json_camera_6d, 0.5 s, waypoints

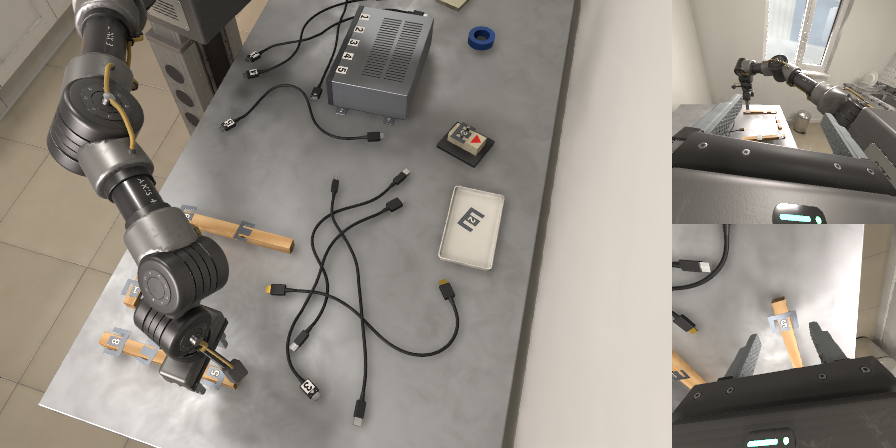R -202 225 883, 2 50 87, -35 82 -46, 68. L -74 -497 863, -55 77 -34, -83 -42 37, 110. Base. Camera 940, -6 -51 -86
{"right": {"position": [-0.202, 0.225, 0.883], "rotation": [0.937, 0.292, -0.191, -0.349, 0.816, -0.461], "gripper": 0.068}, "left": {"position": [-0.074, -0.497, 0.863], "rotation": [-0.145, -0.483, -0.864, -0.825, -0.423, 0.375], "gripper": 0.110}, "base": [0.000, 0.000, 0.000]}

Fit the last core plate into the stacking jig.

{"right": {"position": [-0.203, 0.243, 0.916], "rotation": [0.936, 0.294, -0.192, -0.350, 0.815, -0.461], "gripper": 0.068}, "left": {"position": [-0.075, -0.498, 0.863], "rotation": [-0.145, -0.483, -0.864, -0.825, -0.423, 0.375], "gripper": 0.110}, "base": [0.000, 0.000, 0.000]}
